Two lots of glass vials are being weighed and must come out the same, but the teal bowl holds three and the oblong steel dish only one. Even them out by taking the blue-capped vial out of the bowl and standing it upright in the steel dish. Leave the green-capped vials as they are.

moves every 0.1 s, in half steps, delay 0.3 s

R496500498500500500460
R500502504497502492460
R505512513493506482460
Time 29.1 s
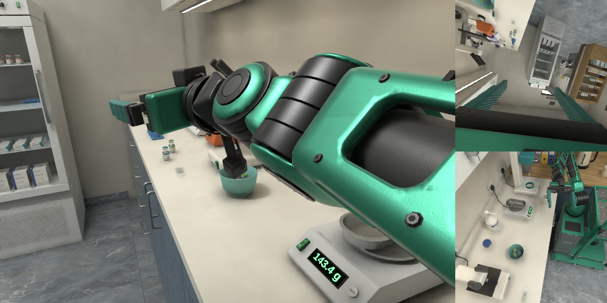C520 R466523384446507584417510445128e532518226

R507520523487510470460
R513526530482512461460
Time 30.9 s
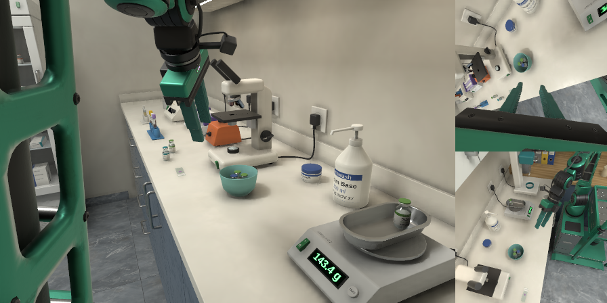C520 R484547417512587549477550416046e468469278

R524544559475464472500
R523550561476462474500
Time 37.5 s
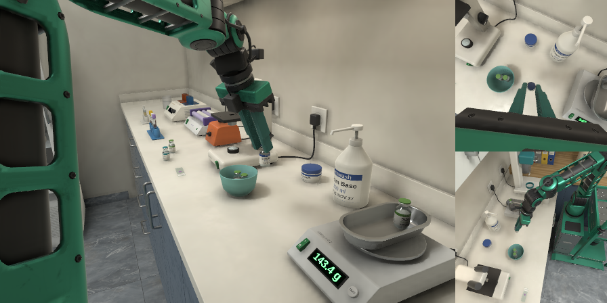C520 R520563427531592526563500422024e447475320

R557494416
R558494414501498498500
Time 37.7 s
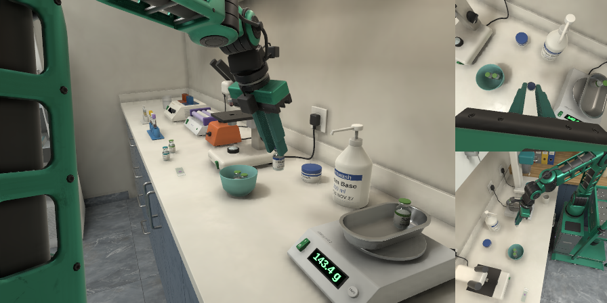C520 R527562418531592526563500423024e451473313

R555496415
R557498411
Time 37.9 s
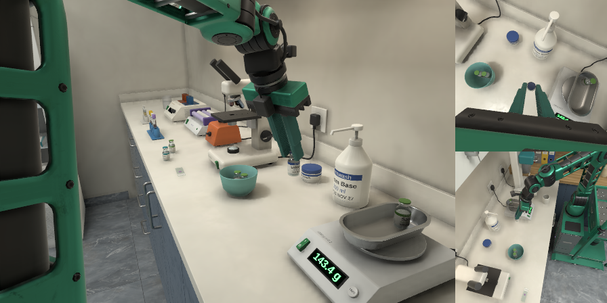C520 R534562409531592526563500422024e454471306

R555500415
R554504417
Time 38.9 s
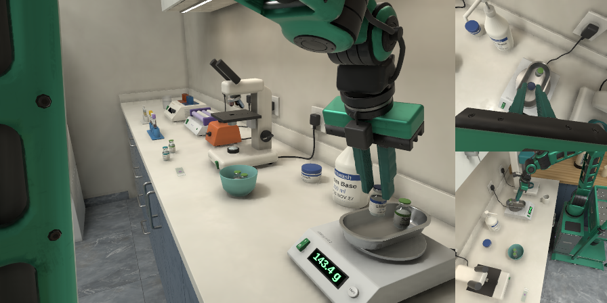C520 R563567372531591526564500423024e465469287

hold
R494494499500500500500
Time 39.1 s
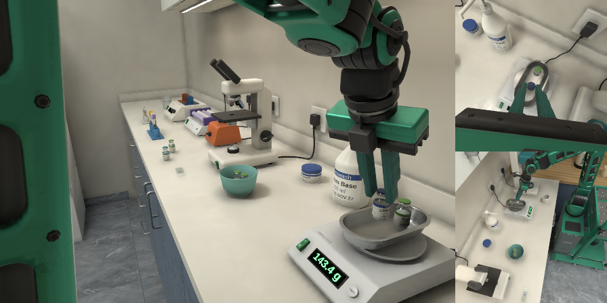C520 R563567371531591526564500423024e465469287

hold
hold
hold
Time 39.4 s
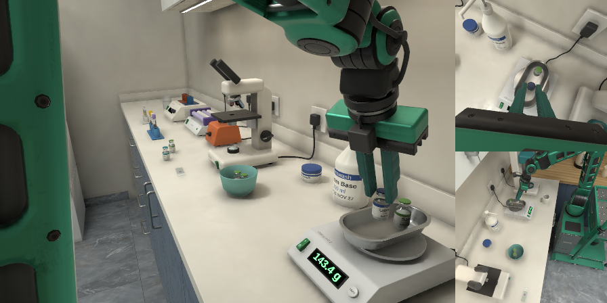C520 R563567371531591526564500423024e465469287

R494498499
R492502499
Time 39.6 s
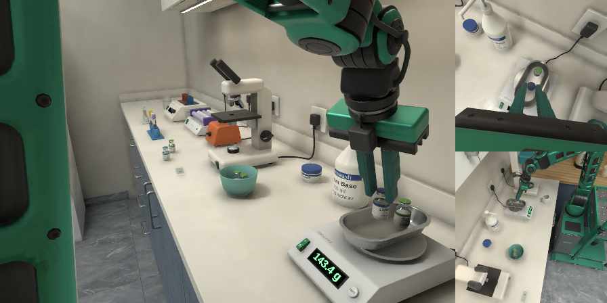C520 R563567371531592526564500423024e464469287

R492506499
R492504499
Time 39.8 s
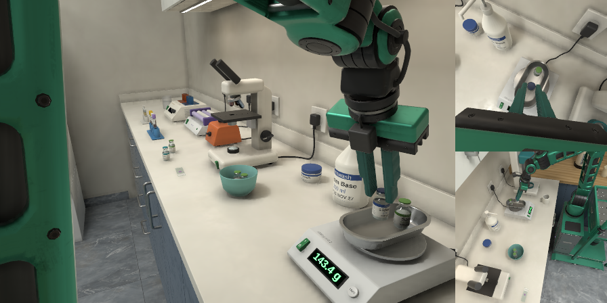C520 R563567371531592526564500423024e464469287

R492504499
R490504498
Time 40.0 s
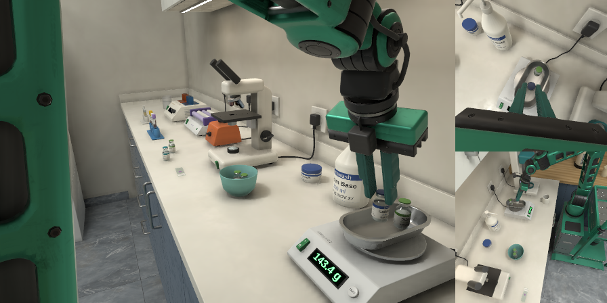C520 R563568372531592526564500423024e464469288

R492506499501500498500
R492506499
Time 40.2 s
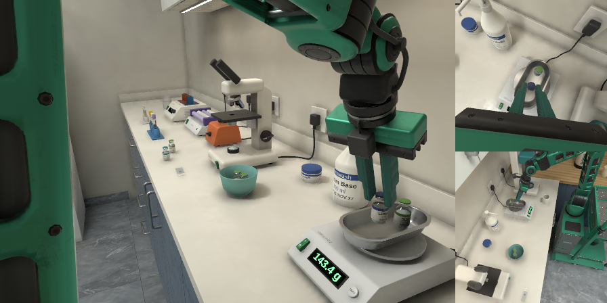C520 R563570372531592526564500423024e464469289

R492506499
R492504499
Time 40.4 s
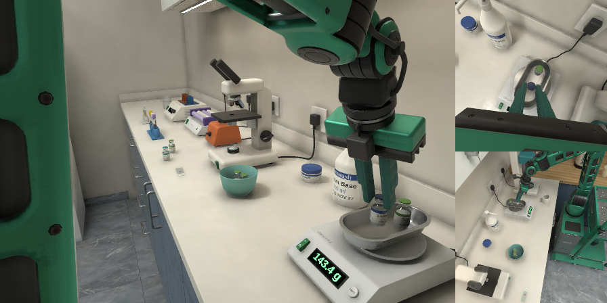C520 R563571372531592526564500423024e464469289

R494504499e490506568
R495504498e489506569
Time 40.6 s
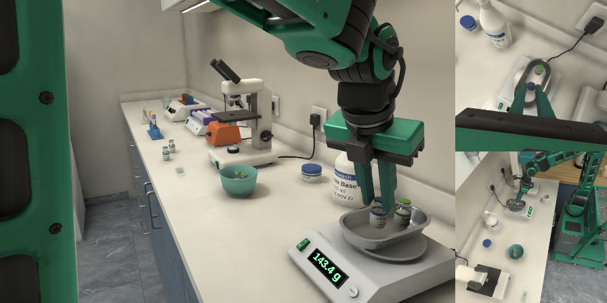C520 R562572372531591526564500423024e464469290

R492504499
R492504499
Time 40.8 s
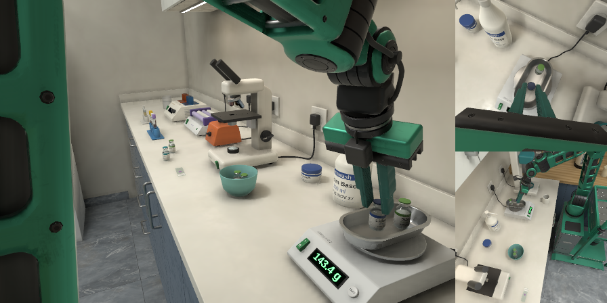C520 R562573372531591526564500423024e464469290

R495504498
R495504498
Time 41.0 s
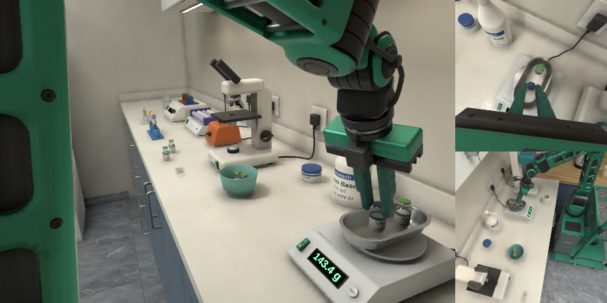C520 R562574372531591526564500423024e463469292

R493500497
R494492499
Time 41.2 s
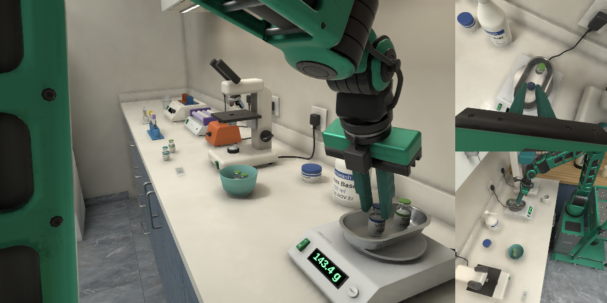C520 R562576372531591526564500423024e463469293

R494492499
hold
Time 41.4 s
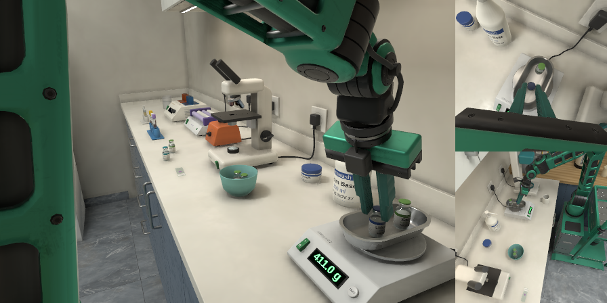C520 R563576372531591526564500423024e463469294

hold
hold
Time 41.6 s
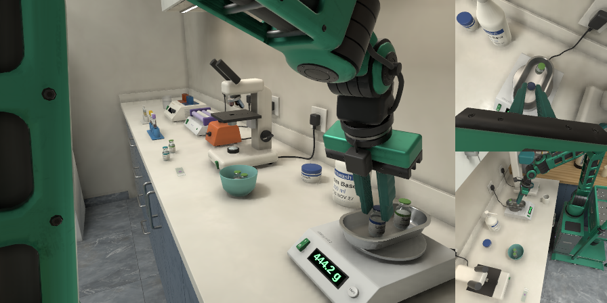C520 R563576372531591526564500423024e463469293

hold
R493494497499500497520
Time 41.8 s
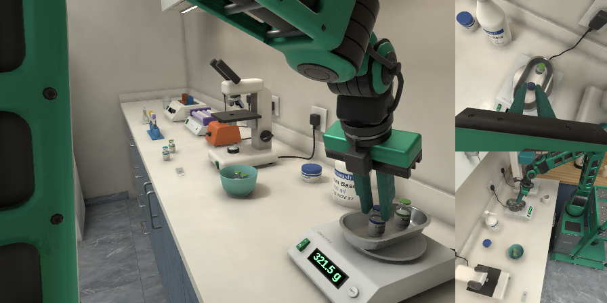C520 R563576372531591526564500423024e463469294

hold
hold
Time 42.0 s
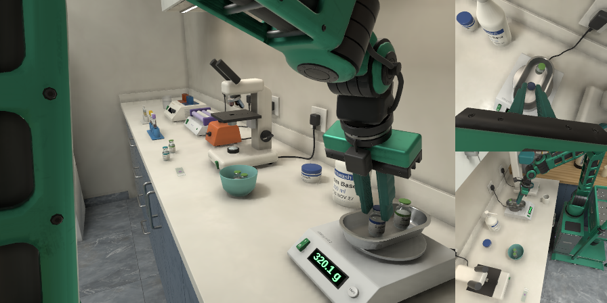C520 R563576372531591526564500423024e463469294

hold
hold
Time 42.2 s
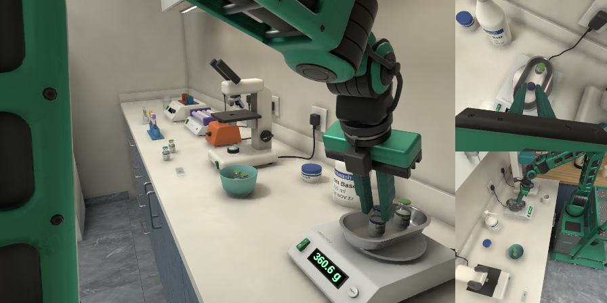C520 R562576372531591526564500423024e463469294

hold
hold
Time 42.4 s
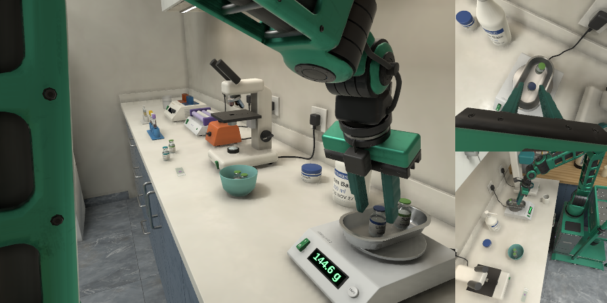C520 R562576372532591526564500423044e463469293

hold
hold
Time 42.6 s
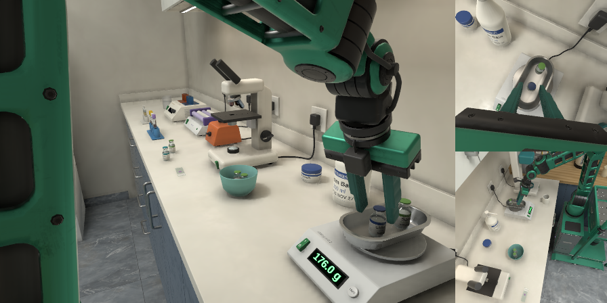C520 R562576372532591526564499423044e463469293

hold
R493492497
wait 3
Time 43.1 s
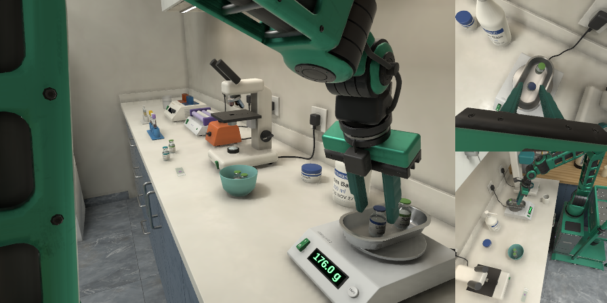C520 R563576372532591526564499423044e463469294

R491474496500500500526
R487450494
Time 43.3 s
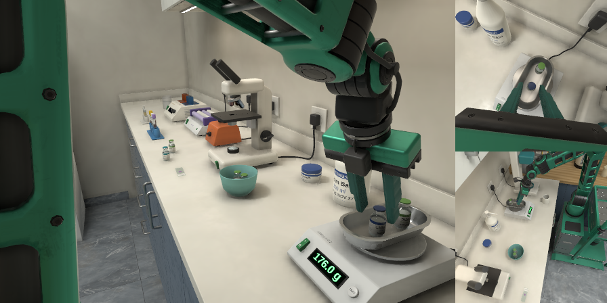C520 R562576372532591526564500423044e463469293

R481432489
R476420485
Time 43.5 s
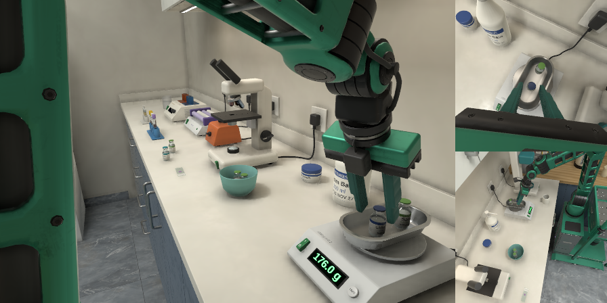C520 R562576372532591526564499423044e463469293

R474416480
R471420481
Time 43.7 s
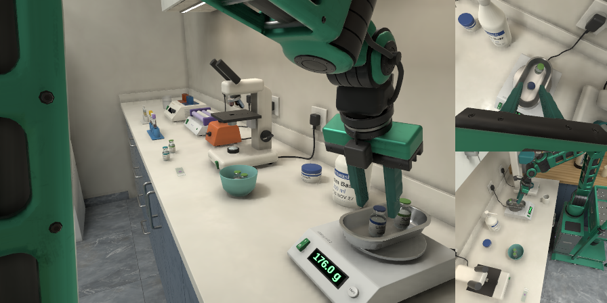C520 R562572371531592526564500423045e464469288

R475434482
R482452487
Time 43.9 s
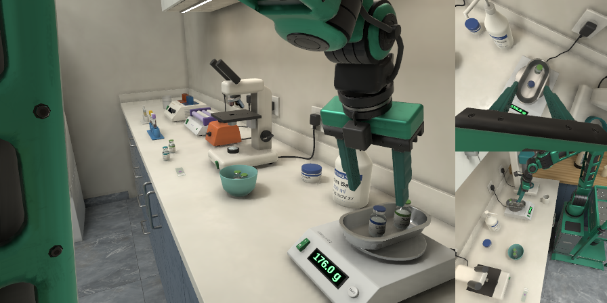C520 R560563370531591526564500423070e467469278

R488474492
hold
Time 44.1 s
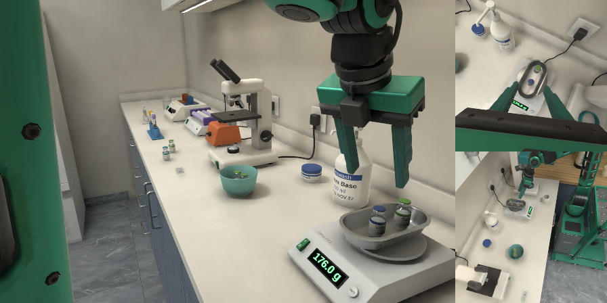C520 R558554368532591526564500423070e469470270

R495500498500500500500
hold
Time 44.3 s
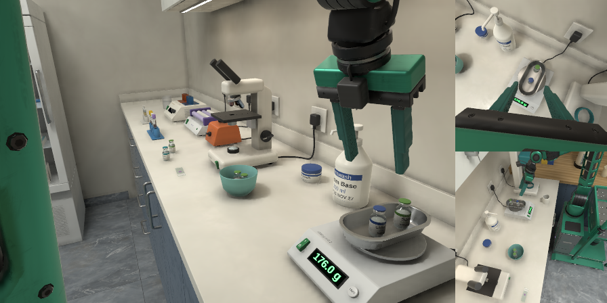C520 R556549366532591526564500423070e468470268

hold
hold
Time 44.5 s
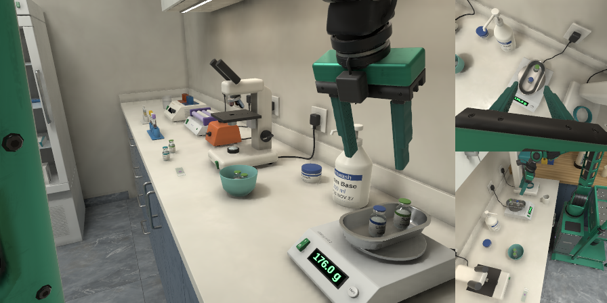C520 R556548366532591526564500423070e468470268

hold
hold
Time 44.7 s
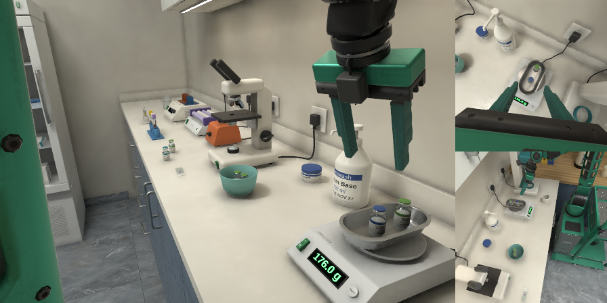C520 R556548366532591526564500423070e468470267

hold
hold
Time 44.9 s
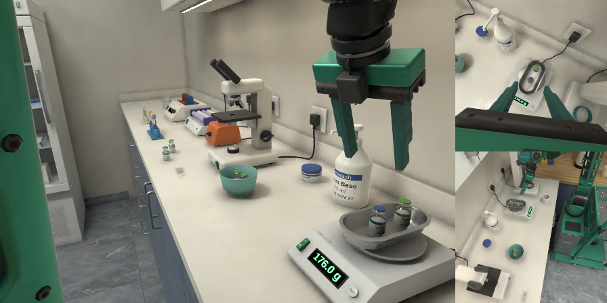C520 R556548366532591526564500423070e468470267

hold
hold
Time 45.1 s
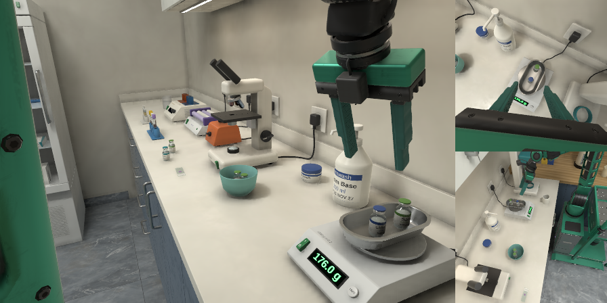C520 R556548366532591526564500423070e468470267

hold
hold
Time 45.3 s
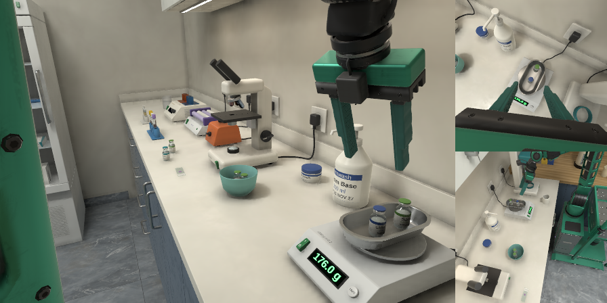C520 R556548366532591526564500423070e468470267

done
